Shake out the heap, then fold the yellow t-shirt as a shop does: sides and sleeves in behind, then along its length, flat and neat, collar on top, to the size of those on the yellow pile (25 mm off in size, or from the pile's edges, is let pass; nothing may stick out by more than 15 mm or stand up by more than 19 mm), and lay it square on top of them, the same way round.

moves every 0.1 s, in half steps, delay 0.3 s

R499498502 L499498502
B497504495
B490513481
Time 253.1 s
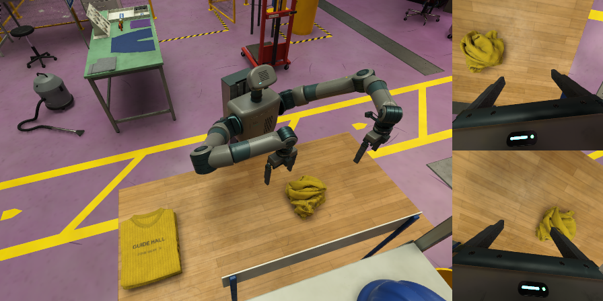C549 R552743417500600500584500555128e469690403 L663741445500600500584500555128e671686529

B481525462
B473535447
B469542438
B468544436
B470541440
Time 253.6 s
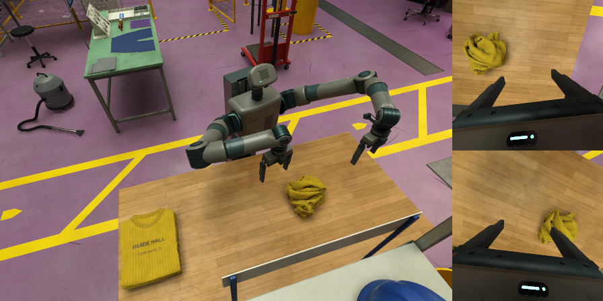C549 R547743420500600501587500550128e464690412 L660741442500600501586500550128e672686527

B476532452
B485521468
B494508486
hold
hold
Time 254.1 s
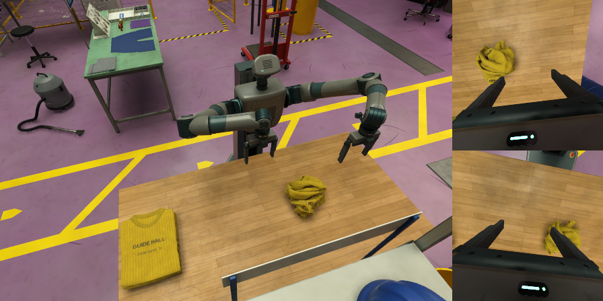C549 R531742444500600500595500531128e448690452 L646740442500600500595500531128e675686520

hold
hold
hold
hold
hold
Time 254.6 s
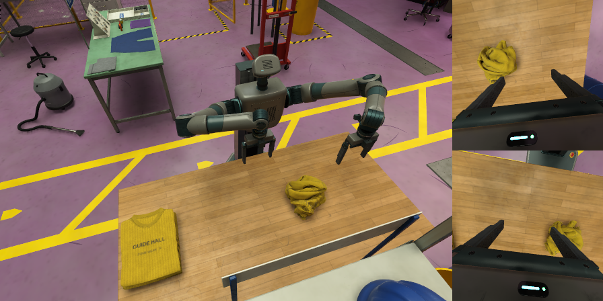C549 R529743445500600501596500528128e446690456 L643741440500600500596500529128e675686518

hold
hold
hold
L489510508500500500460
L477526515500500500460
